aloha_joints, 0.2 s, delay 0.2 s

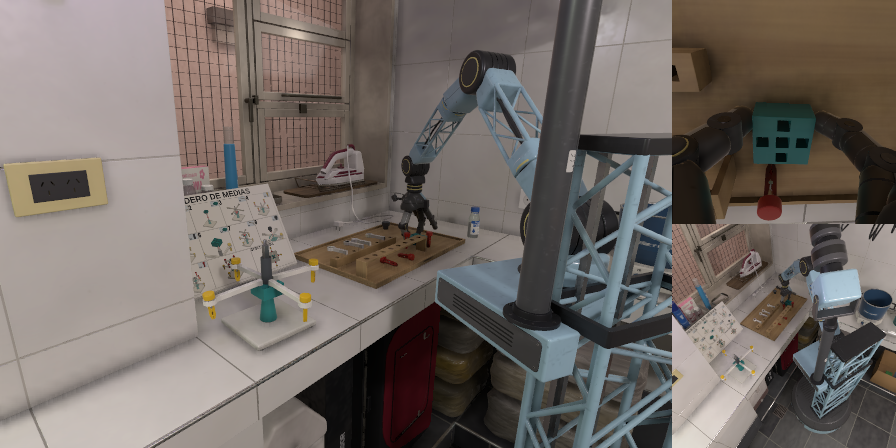R joints 11 43 6 92 -9 44 66, 788 -86 41, 2 -4 -100, 42 -91 4, 53, tips 0 -39 175, 30 120 160, 0 37 177, -30 120 161. Torso joints 501. Base. Camera -502 727 503, 90 -34 -27, -35 -94 1
[0.184, 0.748, 0.113, 1.611, -0.161, 0.769, 1.152, 0.35, 0.000, -0.039, 0.175, 0.030, 0.120, 0.160, 0.000, 0.037, 0.177, -0.030, 0.120, 0.161, 0.501, 0.000, 0.000, 0.000]

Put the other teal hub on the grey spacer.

[0.184, 0.734, 0.114, 1.610, -0.157, 0.783, 1.150, 0.24, 0.000, -0.018, 0.170, 0.030, 0.108, 0.169, 0.000, 0.008, 0.168, -0.030, 0.108, 0.169, 0.501, 0.000, 0.000, 0.000]
